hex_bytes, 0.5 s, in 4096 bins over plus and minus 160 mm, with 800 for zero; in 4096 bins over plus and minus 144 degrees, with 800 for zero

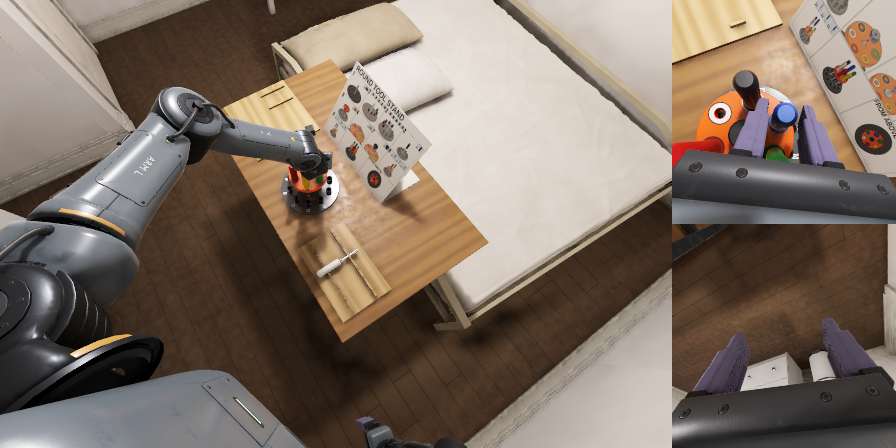R 77 843 -239, -24 97 -6, 27 0 -96, 80. L -57 826 562, 2 77 64, 100 0 -4, 34. Base. Camera 1014, 0 93 36, 100 0 0

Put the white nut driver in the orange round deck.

8008008008008008002628DF80C5D48297CC7CAA41800800800
